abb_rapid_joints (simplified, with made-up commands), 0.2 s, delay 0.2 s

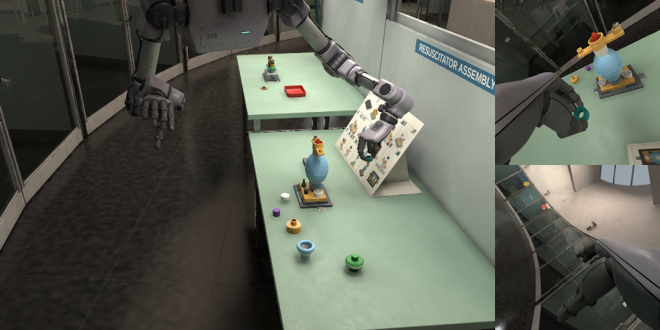R joints -20 14 135 -23 -35 16, 450 -343 472, 69 -31 -65, 71 12 69, 96, tips 15 -12 123, 26 105 124, 5 106 125, -16 106 122, -40 102 103. L joints -5 44 92 80 -86 -90, 344 420 205, 1 1 -100, -1 100 1, 23, tips 15 -26 124, 22 -64 126, 5 -64 125, -12 -42 56, -28 -40 51. Torso joints 645. Base. Camera 1504 -555 916, -82 35 -45, 40 91 -2
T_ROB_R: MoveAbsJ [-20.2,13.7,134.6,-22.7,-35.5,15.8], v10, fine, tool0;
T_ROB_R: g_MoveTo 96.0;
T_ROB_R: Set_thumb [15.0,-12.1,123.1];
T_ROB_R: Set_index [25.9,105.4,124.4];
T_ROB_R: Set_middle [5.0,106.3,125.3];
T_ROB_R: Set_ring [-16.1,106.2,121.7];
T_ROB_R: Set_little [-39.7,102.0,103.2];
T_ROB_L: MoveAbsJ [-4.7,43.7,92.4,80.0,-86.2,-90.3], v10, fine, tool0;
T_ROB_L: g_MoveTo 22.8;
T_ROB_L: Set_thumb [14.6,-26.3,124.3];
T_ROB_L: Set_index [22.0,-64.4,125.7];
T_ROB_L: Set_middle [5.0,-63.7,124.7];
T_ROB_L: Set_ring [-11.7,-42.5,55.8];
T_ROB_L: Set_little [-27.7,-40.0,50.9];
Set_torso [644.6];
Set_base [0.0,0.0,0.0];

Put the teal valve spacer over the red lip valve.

T_ROB_R: MoveAbsJ [-20.2,13.6,134.6,-22.8,-35.5,15.7], v10, fine, tool0;
T_ROB_L: MoveAbsJ [-7.7,50.6,99.3,86.4,-94.8,-99.2], v150, fine, tool0;
T_ROB_L: g_MoveTo 7.8;
T_ROB_L: Set_thumb [16.6,-39.2,121.2];
T_ROB_L: Set_index [21.0,-55.4,123.7];
T_ROB_L: Set_middle [5.0,-59.1,122.9];
T_ROB_L: Set_ring [-11.6,-42.1,56.0];
T_ROB_L: Set_little [-27.4,-39.7,51.5];
